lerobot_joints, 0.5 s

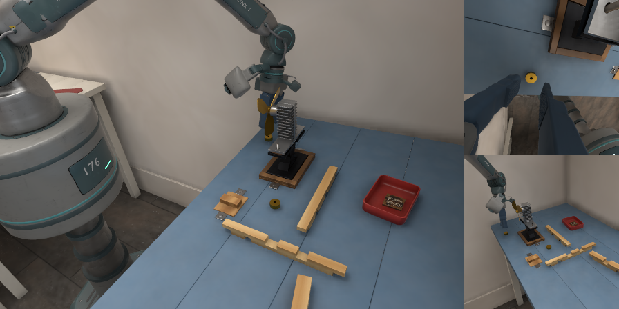R joints -30 62 74 -5 56 -122, 569 286 869, -16 -18 -97, -40 -89 23, 38. Torso joints 278. Base. Camera 733 -509 1340, -28 77 -58, 96 25 -12
{"j1.pos": -29.7, "j2.pos": 62.2, "j3.pos": 74.5, "j4.pos": -5.3, "j5.pos": 56.5, "j6.pos": -121.9, "grip.pos": 43, "t1.pos": 277.8, "forward.pos": 0.0, "left.pos": 0.0, "turn_left.pos": 0.0}

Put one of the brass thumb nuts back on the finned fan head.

{"j1.pos": -29.9, "j2.pos": 66.8, "j3.pos": 72.5, "j4.pos": -5.5, "j5.pos": 54.0, "j6.pos": -121.4, "grip.pos": 38, "t1.pos": 277.7, "forward.pos": 0.1, "left.pos": 0.0, "turn_left.pos": 0.0}
